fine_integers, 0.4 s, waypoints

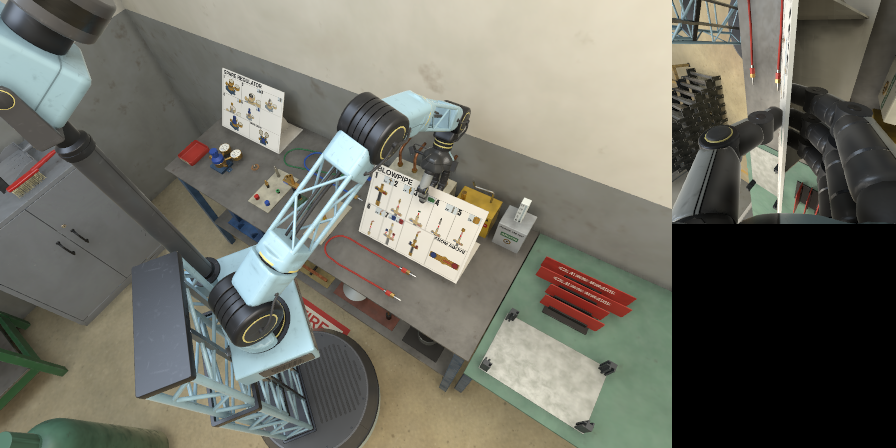R 667 276 272, -41 -28 -87, 72 49 -49, 0, tips 0 -11 175, 30 9 178, 0 9 178, -30 9 178. Base. Camera 278 -404 1344, 6 55 -84, 94 -32 -15
66695,27647,27167,-13173,-24988,6567,0,0,-1106,17489,3034,861,17774,0,861,17776,-3034,863,17776,0,0,0

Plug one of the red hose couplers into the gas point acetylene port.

66671,27623,27436,-13160,-24935,6750,0,0,2012,15571,3034,-1041,16871,0,-1021,16899,-3034,-1018,16899,22,-1,1
